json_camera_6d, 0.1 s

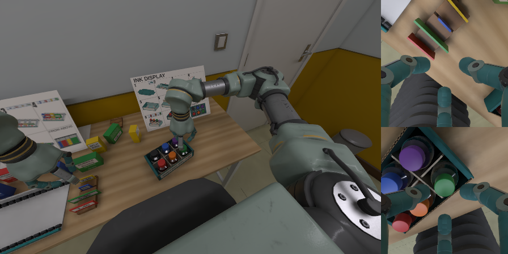R -33 62 556, 0 68 74, 82 43 -39, 40, tips 0 -28 147, 25 15 147, -24 14 147. L -389 159 401, 0 68 74, -16 -73 67, 39, tips 0 28 146, 24 -14 147, -24 -14 147. Base. Head -25 47. Camera 1413, 0 -68 -73
{"right": {"position": [-0.033, 0.062, 0.556], "rotation": [0.579, -0.598, 0.554, 0.816, 0.429, -0.389], "gripper": 0.040, "thumb": [0.000, -0.028, 0.147], "index": [0.025, 0.015, 0.147], "middle": [-0.024, 0.014, 0.147]}, "left": {"position": [-0.389, 0.159, 0.401], "rotation": [-0.987, 0.118, -0.112, -0.162, -0.727, 0.667], "gripper": 0.039, "thumb": [0.000, 0.028, 0.146], "index": [0.024, -0.014, 0.147], "middle": [-0.024, -0.014, 0.147]}, "base": [0.000, 0.000, 0.000], "head": [-0.431, 0.821]}

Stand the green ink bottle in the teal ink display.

{"right": {"position": [-0.001, 0.027, 0.533], "rotation": [0.641, -0.563, 0.521, 0.768, 0.473, -0.432], "gripper": 0.040, "thumb": [0.000, -0.027, 0.147], "index": [0.025, 0.015, 0.147], "middle": [-0.024, 0.015, 0.147]}, "left": {"position": [-0.389, 0.159, 0.401], "rotation": [-0.987, 0.117, -0.113, -0.162, -0.727, 0.667], "gripper": 0.039, "thumb": [0.000, 0.027, 0.146], "index": [0.023, -0.013, 0.146], "middle": [-0.024, -0.014, 0.146]}, "base": [0.000, 0.000, 0.000], "head": [-0.429, 0.821]}
